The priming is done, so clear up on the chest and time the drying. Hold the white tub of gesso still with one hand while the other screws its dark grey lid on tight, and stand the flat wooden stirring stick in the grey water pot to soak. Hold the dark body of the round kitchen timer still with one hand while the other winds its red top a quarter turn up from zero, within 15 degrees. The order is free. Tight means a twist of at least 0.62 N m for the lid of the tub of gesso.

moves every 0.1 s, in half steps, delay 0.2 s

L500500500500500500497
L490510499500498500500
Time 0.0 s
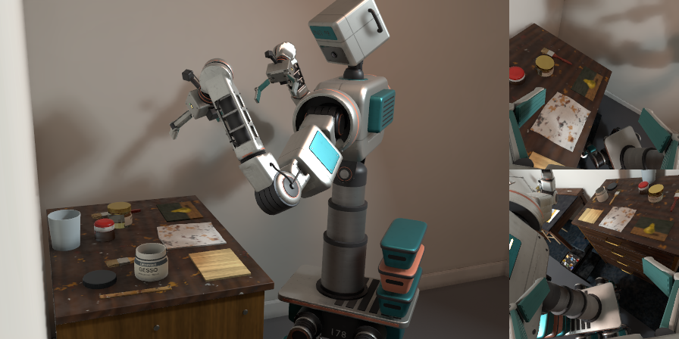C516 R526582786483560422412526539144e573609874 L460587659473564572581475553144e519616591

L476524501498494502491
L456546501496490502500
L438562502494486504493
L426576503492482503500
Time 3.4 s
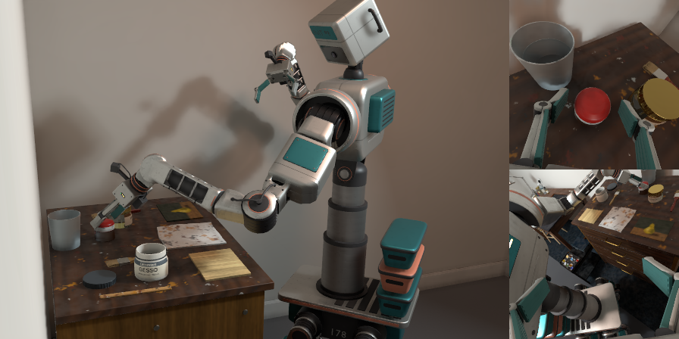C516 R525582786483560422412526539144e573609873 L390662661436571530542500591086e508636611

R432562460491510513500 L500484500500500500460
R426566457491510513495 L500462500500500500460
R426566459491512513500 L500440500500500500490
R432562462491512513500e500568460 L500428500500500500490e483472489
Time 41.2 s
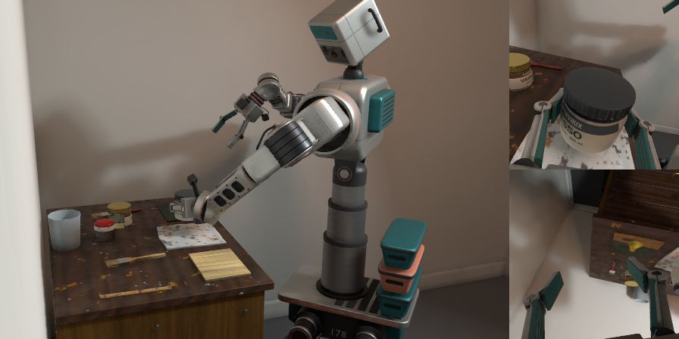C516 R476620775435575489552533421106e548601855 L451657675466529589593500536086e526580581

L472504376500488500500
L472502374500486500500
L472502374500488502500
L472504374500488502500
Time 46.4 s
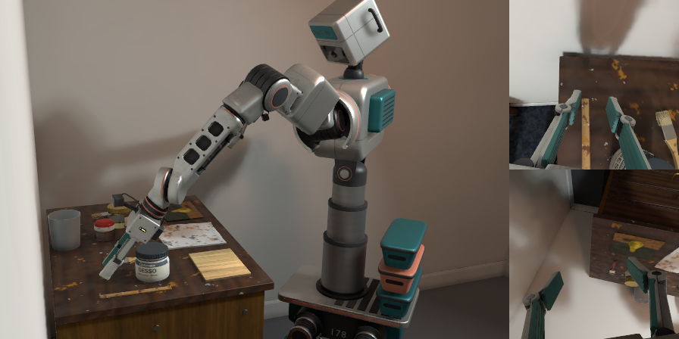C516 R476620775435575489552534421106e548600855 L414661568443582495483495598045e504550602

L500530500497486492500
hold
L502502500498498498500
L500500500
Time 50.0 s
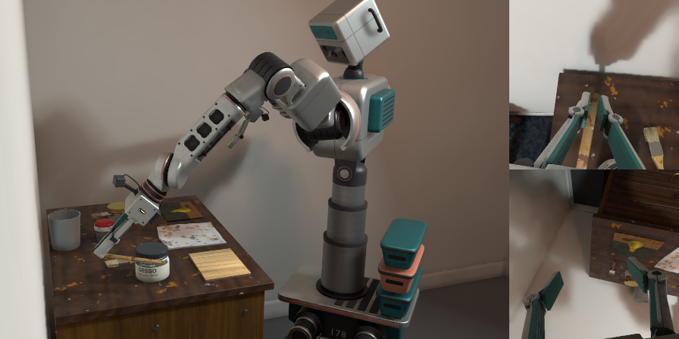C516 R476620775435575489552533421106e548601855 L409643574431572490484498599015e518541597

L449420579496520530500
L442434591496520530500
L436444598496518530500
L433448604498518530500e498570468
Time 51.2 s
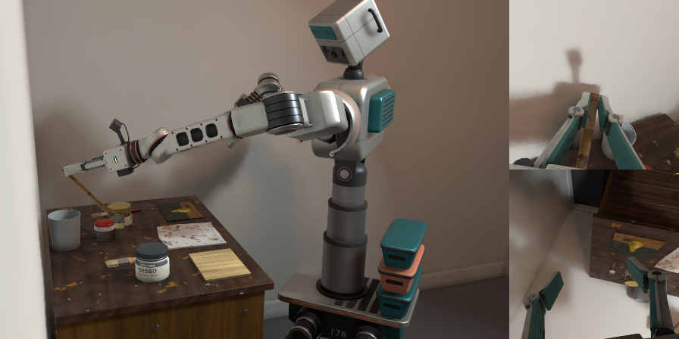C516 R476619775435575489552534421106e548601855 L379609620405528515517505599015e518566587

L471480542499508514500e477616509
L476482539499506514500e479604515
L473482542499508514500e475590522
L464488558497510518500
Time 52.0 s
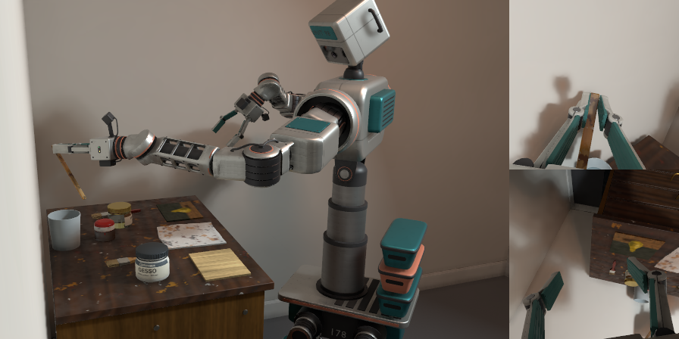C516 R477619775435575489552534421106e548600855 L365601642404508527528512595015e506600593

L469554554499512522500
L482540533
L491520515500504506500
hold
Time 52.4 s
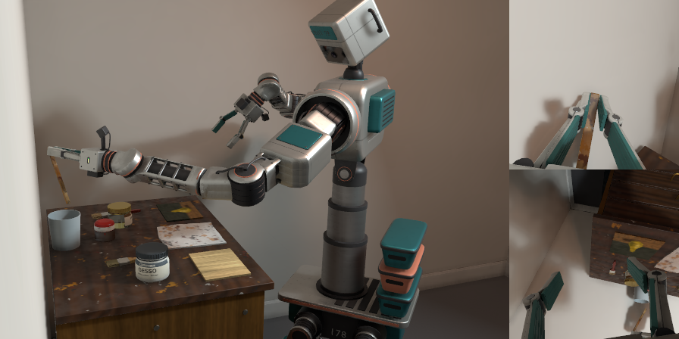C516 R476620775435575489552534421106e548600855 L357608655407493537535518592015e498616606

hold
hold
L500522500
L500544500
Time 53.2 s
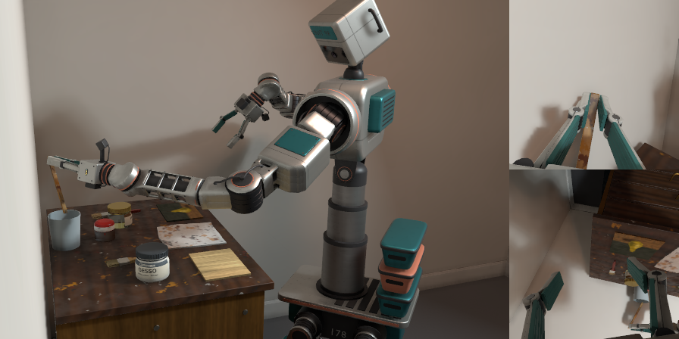C516 R476620775435575489552533421106e548601855 L356617657408491538536520591015e497623610

L500580500500498500500
L500566500
L500548500
L500532500
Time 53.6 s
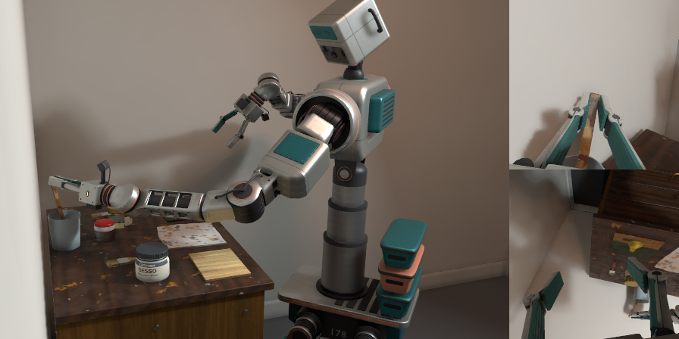C516 R476620775435575489552533421106e548601855 L356633657408491538536520591015e498631616

L500518500
hold
hold
hold
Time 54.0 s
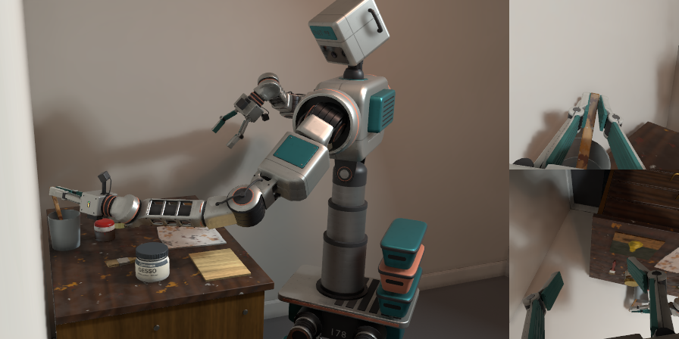C516 R476619775435575489552533421106e548600855 L356639657408491538536520591015e499635619

L500500500500500500535
hold
hold
hold
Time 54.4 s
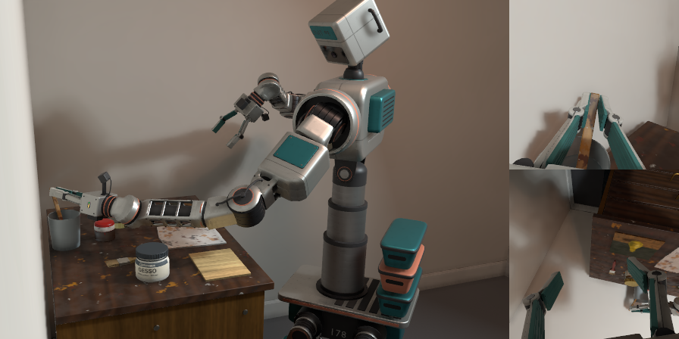C516 R476620775435575489552533421106e548601855 L356640657408491538536520591015e499635619

hold
hold
L510498495
L527494488
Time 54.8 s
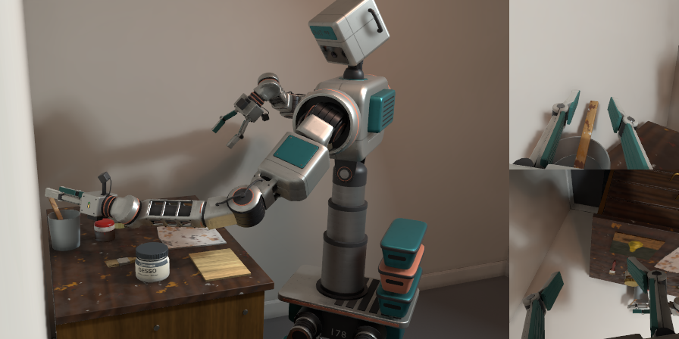C516 R476620775435575489552533421106e548601855 L356640657408491538536520591050e499635619

L552488477
L572480470
L584472465
L586466463
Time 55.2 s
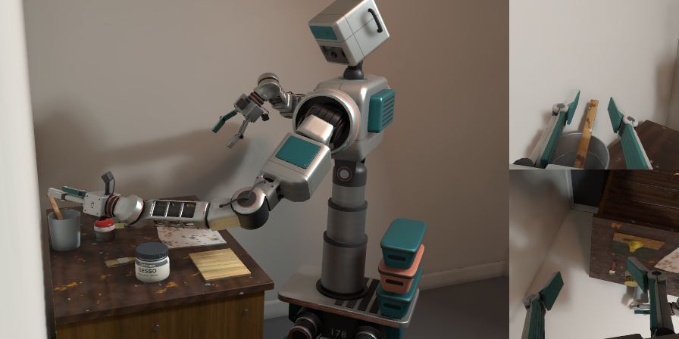C516 R476620775435575489552533421106e548601855 L360639655408491538535520591050e503636615

L580466467
L568468472
L549478481
L527486490
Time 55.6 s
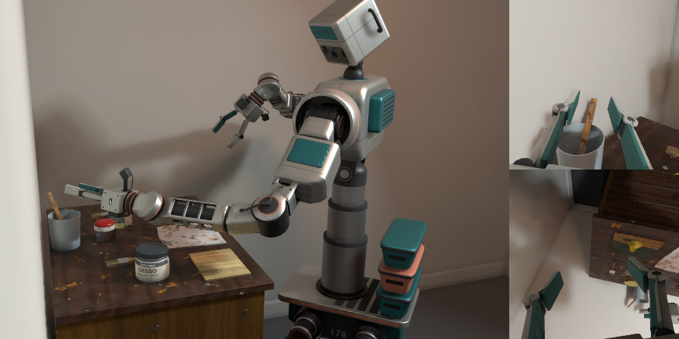C516 R476619775435575489552533421106e548601855 L375634649408491537535520591050e517637604

hold
hold
hold
hold
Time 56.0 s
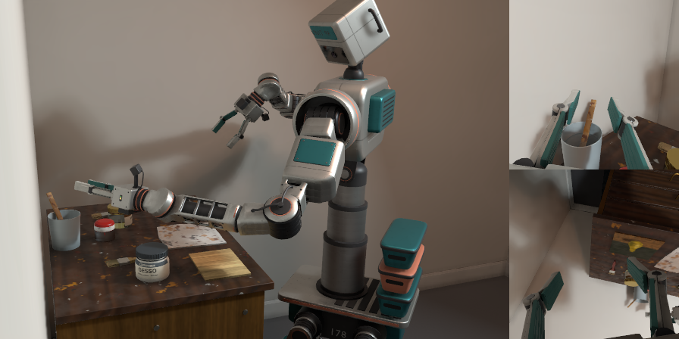C516 R476620775435575489552533421106e548601855 L381631647408491538535520591050e523636600

hold
hold
hold
hold
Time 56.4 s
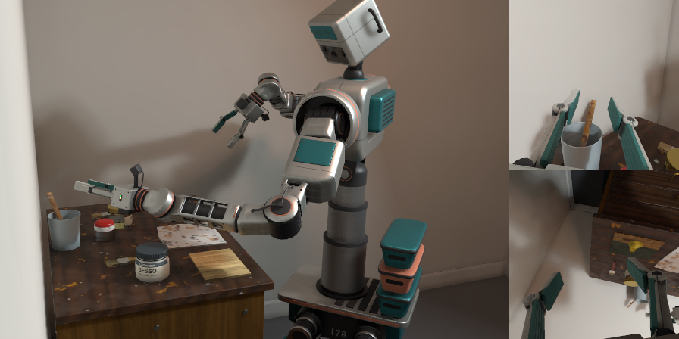C516 R476620775435575489552533421106e548601855 L381631647408491538535520591050e523636600

hold
hold
hold
hold
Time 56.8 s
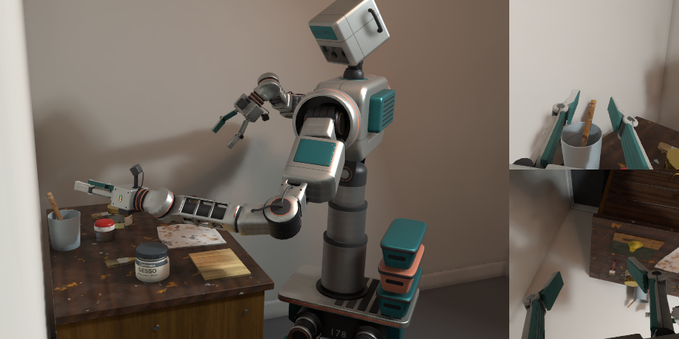C516 R476620775435575489552533421106e548601855 L381631647408491538535520591050e523636600

hold
hold
hold
hold
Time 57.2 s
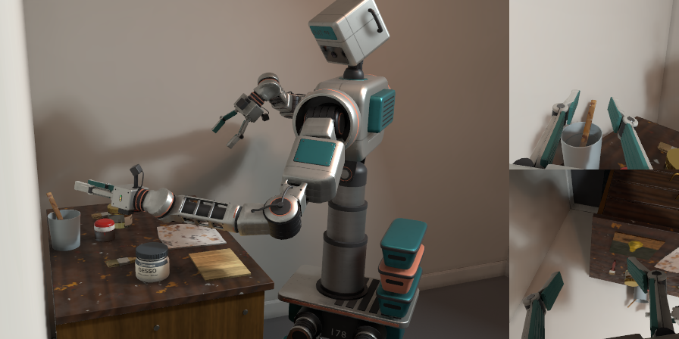C516 R476620775435575489552533421106e548601855 L381631647408491538535520591050e523636600

done
